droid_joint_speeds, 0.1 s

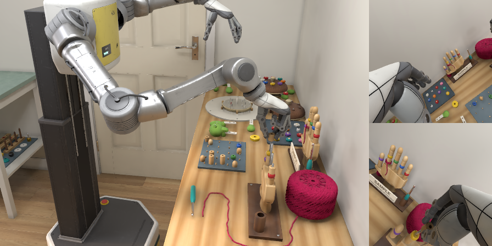R joints 46 45 -31 91 47 -71 23, 770 -301 242, 2 1 -100, 97 24 3, 10, tips 16 36 134, 26 60 135, 7 64 136, -11 47 60. L joints 85 54 -61 135 67 -99 95, 556 85 440, 0 0 -100, -100 0 0, 104, tips 9 10 133, 25 -112 135, 6 -113 135, -11 -113 131. Torso joints 817. Base. Camera 720 -1289 731, -20 88 -43, 98 22 0

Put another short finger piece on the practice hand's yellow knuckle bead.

[0.00, 0.00, 0.00, 0.00, 0.00, 0.00, 0.00, 1.00, 0.000, 0.000, 0.000, 0.000, 0.000, 0.000, 0.000, 0.000, 0.000, 0.000, 0.000, 0.000, 0.00, 0.00, 0.00, 0.00, 0.00, 0.00, 0.00, 0.00, 0.000, 0.000, 0.000, 0.000, 0.000, 0.000, 0.000, 0.000, 0.000, 0.000, 0.000, 0.000, 0.000, 0.000, 0.000, 0.00]
